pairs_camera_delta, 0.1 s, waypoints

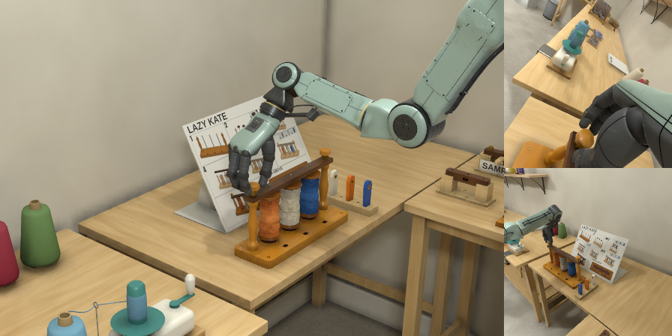R 4 37 1984, -1 92 40, -78 24 -57, 33, tips 19 30 149, 31 82 150, 9 82 150, -13 48 80. Base. Camera 1013, 1 -92 -39

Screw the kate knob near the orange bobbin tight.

position x=-1 y=+0 z=-1 rotation rx=-0.5 ry=-10.8 rz=-5.0 grip=+1 thumb thumb_x=+0 thumb_y=+0 thumb_z=+0 index index_x=+0 index_y=+0 index_z=+0 middle middle_x=+0 middle_y=+0 middle_z=+0 ring ring_x=+0 ring_y=+0 ring_z=+0 | base forward=-1 left=+0 turn_left=+0.0
